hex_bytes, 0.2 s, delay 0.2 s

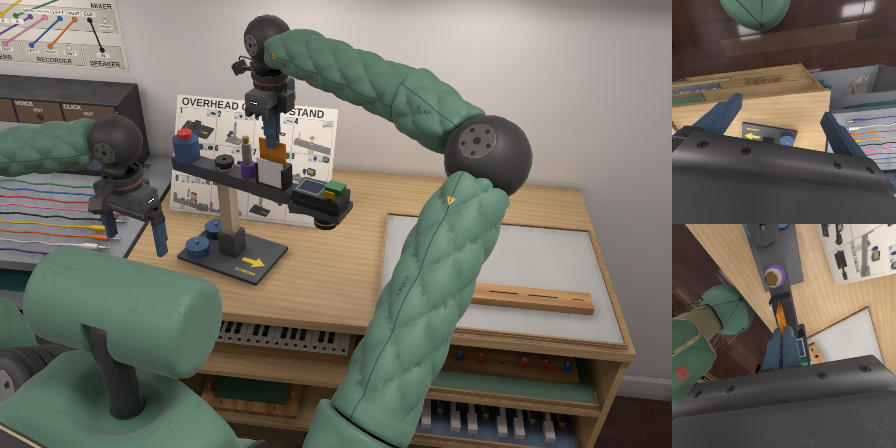R -117 621 1124, 0 100 0, 46 0 89, 2. L -362 729 935, 0 100 0, -89 0 45, 110. Base. Camera 966, 1 59 81, 100 -2 0

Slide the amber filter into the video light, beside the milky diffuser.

7FC7FE864800800800FFF800800800800800800000800800800
